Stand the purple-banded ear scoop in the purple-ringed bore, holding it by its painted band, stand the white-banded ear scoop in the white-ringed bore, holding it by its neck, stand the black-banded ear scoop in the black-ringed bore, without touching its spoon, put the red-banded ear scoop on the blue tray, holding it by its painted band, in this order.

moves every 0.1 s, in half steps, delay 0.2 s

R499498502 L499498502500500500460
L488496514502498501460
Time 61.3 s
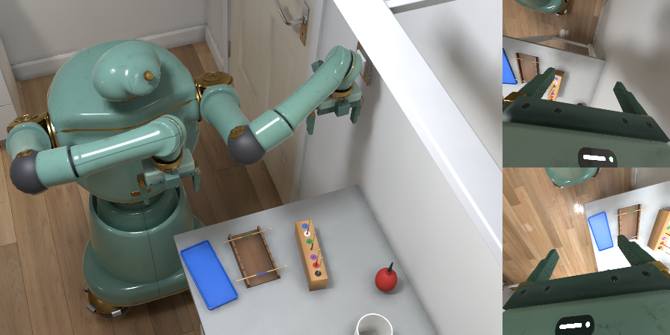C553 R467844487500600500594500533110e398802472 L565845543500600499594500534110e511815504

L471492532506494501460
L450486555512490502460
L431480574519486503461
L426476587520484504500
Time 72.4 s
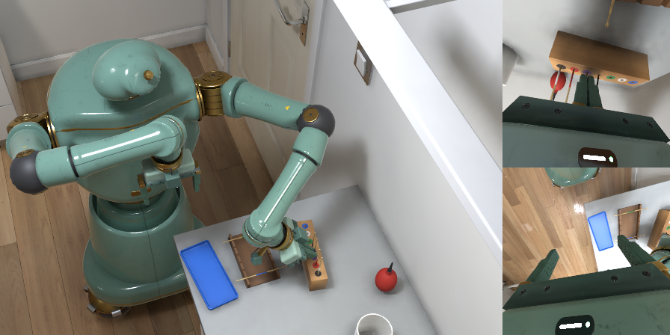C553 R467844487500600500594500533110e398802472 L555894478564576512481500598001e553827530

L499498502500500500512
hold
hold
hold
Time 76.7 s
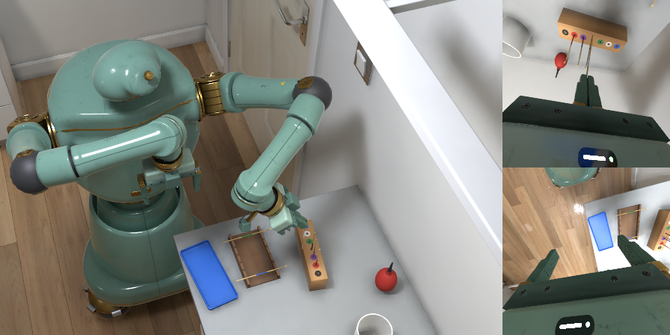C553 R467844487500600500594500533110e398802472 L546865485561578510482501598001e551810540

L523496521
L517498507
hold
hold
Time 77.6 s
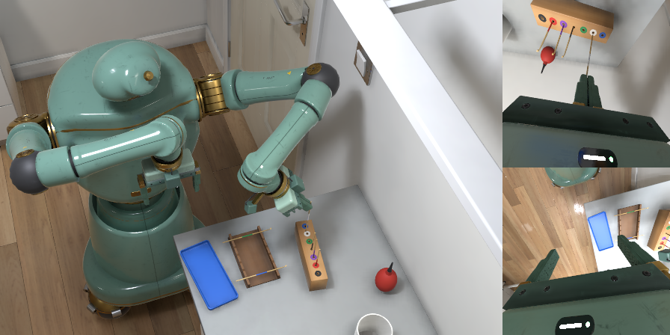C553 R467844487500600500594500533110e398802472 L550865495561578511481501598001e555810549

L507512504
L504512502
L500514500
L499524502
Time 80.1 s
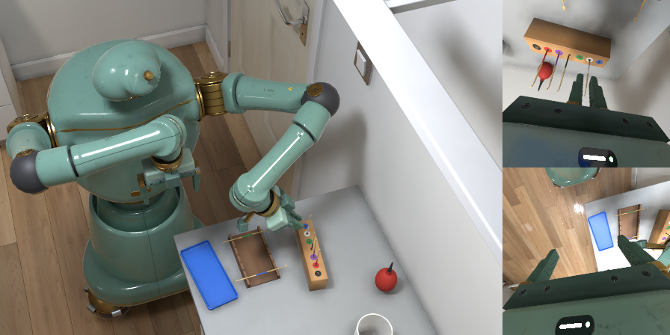C553 R467843487500600500594500533110e398802472 L545882492562578512481500598012e556818541

L519546460499502497500
L527530478499502497500
L530516495
L529506502
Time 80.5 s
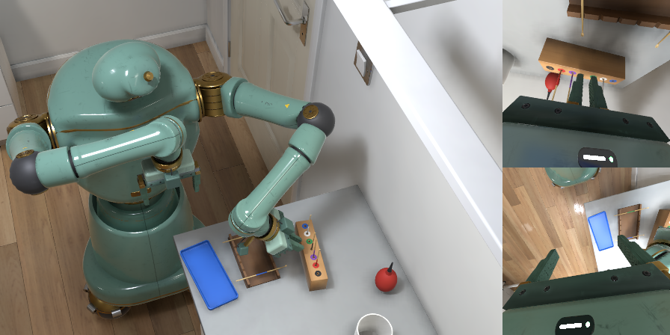C553 R467844487500600500594500533110e398802472 L547893483563577512481500598012e553825531

L524500506
L520500506
L512500504
hold
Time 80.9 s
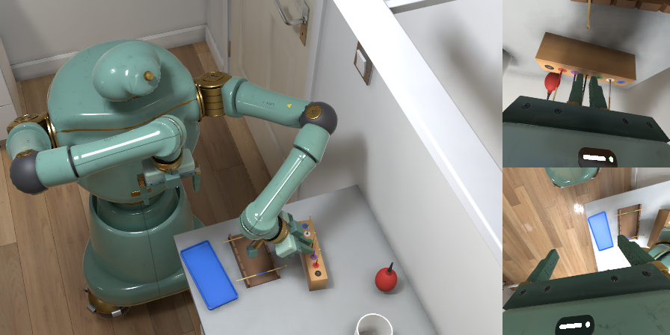C553 R467844487500600500594500533110e398802472 L552894483563576512482500598012e555827533

hold
hold
L499498502500500500487
hold
hold
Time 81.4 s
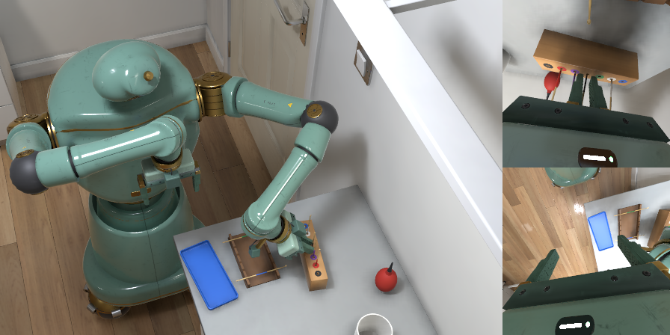C553 R467844487500600500594500533110e398802472 L554894483564576512482500598012e555827534

hold
L500494500
L500486500
L499472502
L498456504
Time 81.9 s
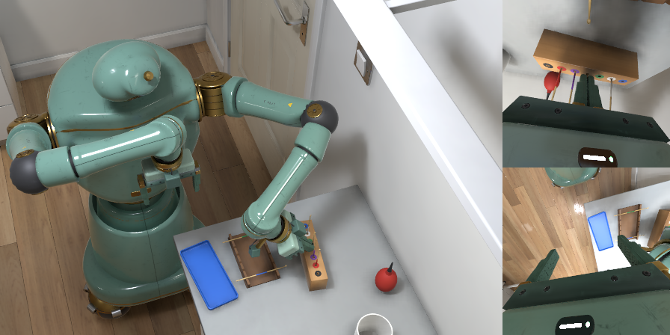C553 R467844487500600500594500533110e398802472 L554894483563576512482500598001e555827534

L499444502
L499442502
L488450496
L466460487
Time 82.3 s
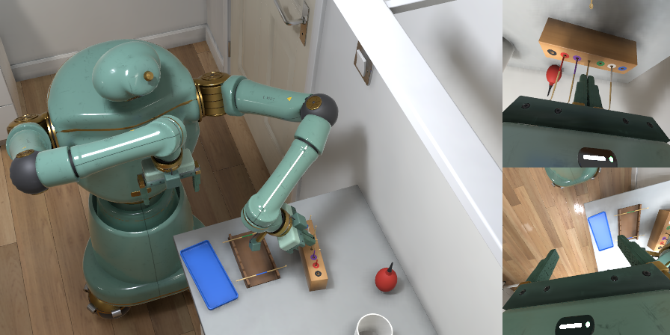C553 R467844487500600500594500533110e398802472 L554885483563576512482500598001e555821536

L464476465
L488496434
L514510423
L528510431e481526458
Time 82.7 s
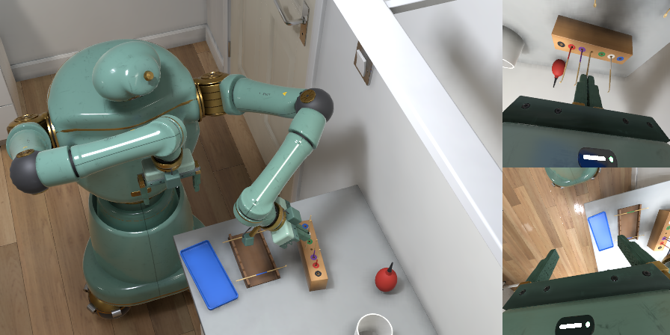C553 R467844487500600500594500533110e398802472 L549877480564576512482500598001e550816533

L532504453
L532500483
L522498501
L512498504
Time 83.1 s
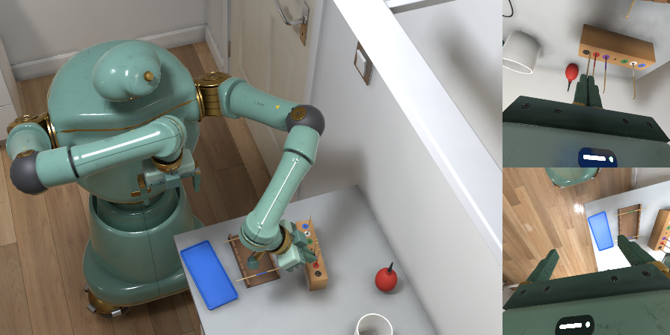C553 R467844487500600500594500533110e398802472 L553879466563576513481499598001e546820524

hold
hold
hold
L500508500
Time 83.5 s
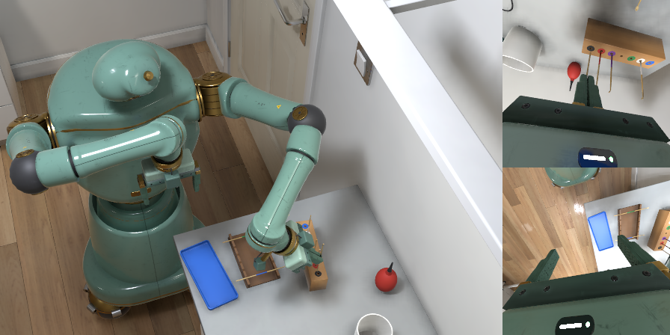C553 R467844487500600500594500533110e398802472 L556879466563576512482500598001e547820525

L502516501
L504516502
L507512504
L505510503
L500514500
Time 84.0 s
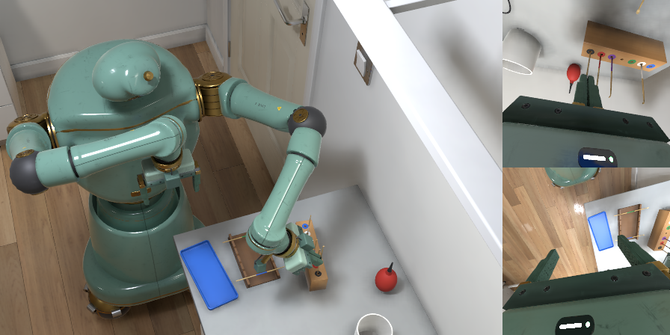C553 R467844487500600500594500533110e398802472 L556881466563576512482500598001e547822525

L498524499
L497534501
L497538501
L499536502
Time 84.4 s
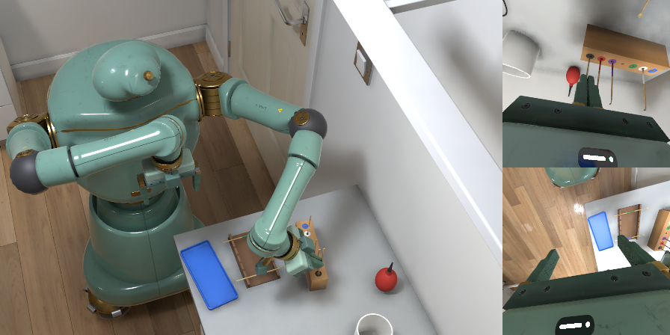C553 R467844487500600500594500533110e398802472 L557885466563576512482500598001e548824524

L500528500
L499520502
hold
hold
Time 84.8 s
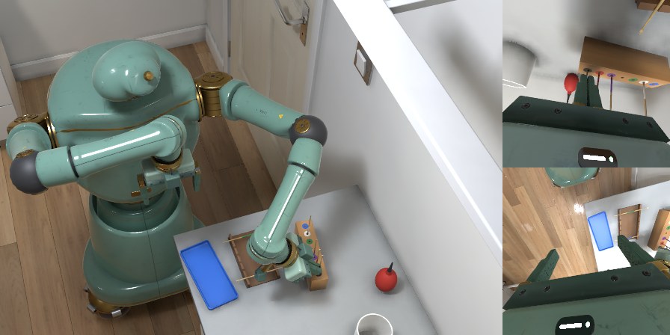C553 R467844487500600500594500533110e398802472 L557893466563576512482500598001e548828523

hold
L500498500500500500512
hold
hold
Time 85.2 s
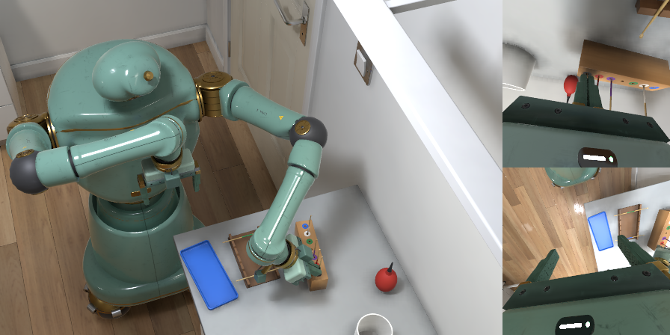C553 R467844487500600500594500533110e398802472 L557894466563576512482500598001e548829523

hold
L496500500
L491498500
L485496499
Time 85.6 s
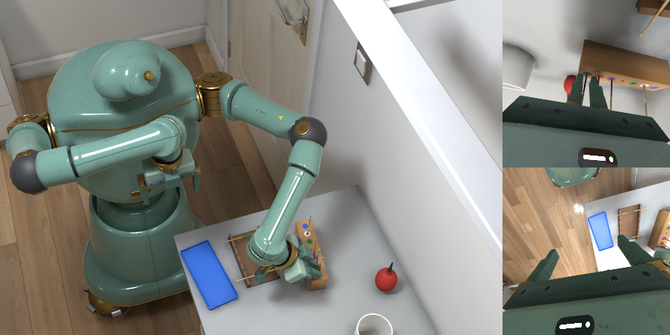C553 R467844487500600500594500533110e398802472 L557894465563576512482500598013e548829523

L475496496
L467496503500500496500
L466496516501500489500
L480496525503498486500
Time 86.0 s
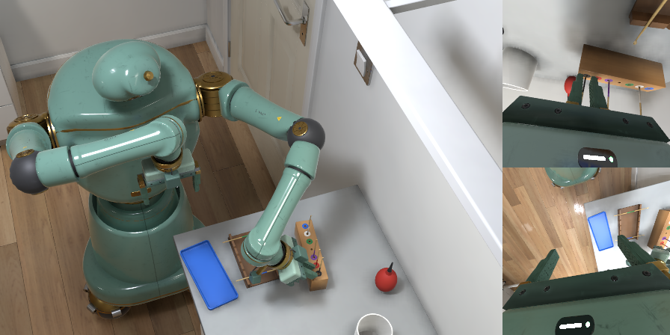C553 R467844487500600500594500533110e398802472 L553894465564576512482500598013e547829521

L503498529502498488500
L519500524502498492500
L526502516
L523502508
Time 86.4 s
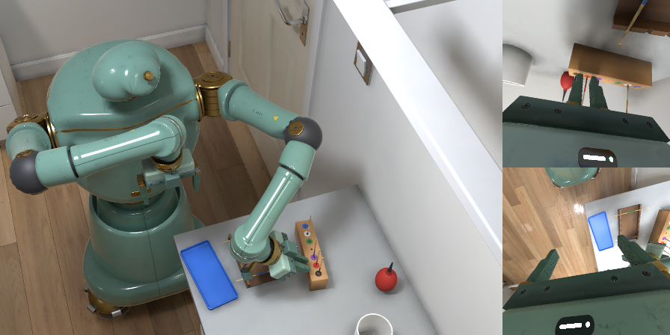C553 R467844487500600500594500533110e398802472 L551894470570570513481500598013e545827520

L519500503
L512498502
hold
hold
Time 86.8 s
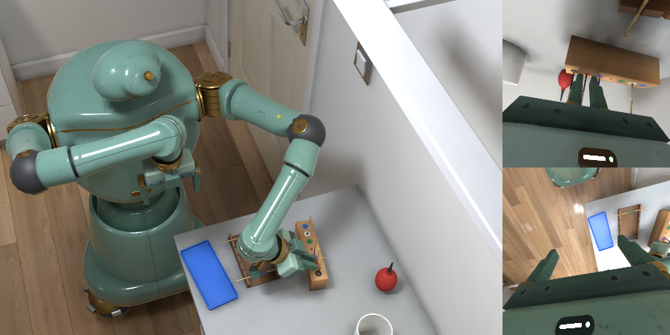C553 R467844487500600500594500533110e398802472 L555894471571569514480500598013e547827522

hold
L499500502498500499487
hold
L500500500500500500500
L500498500
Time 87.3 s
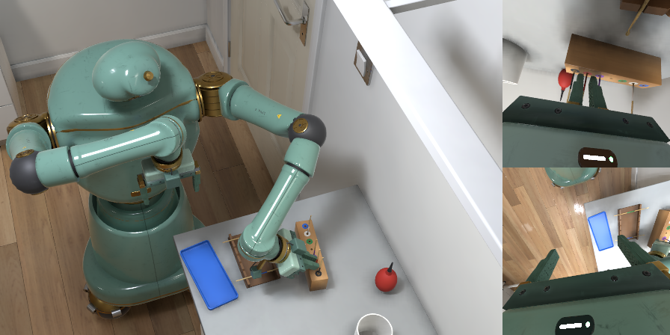C553 R467844487500600500594500533110e398802472 L556894471571569514481500598002e547827523

L499494502
L499486502
L499470502
L499454502e502480513
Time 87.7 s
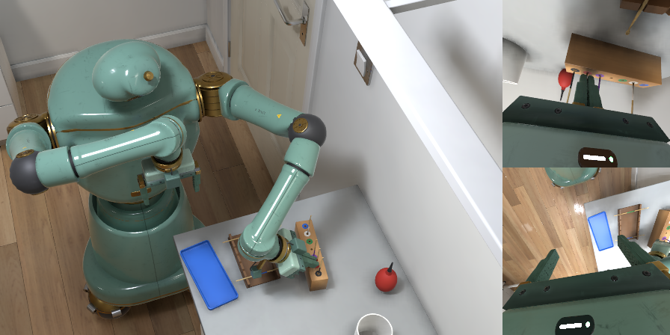C553 R467844487500600500594500533110e398802472 L556893471571569514481500598001e547826523

L499446502e501474514
L501444503
L483454498503504506500
L454468493506510514500
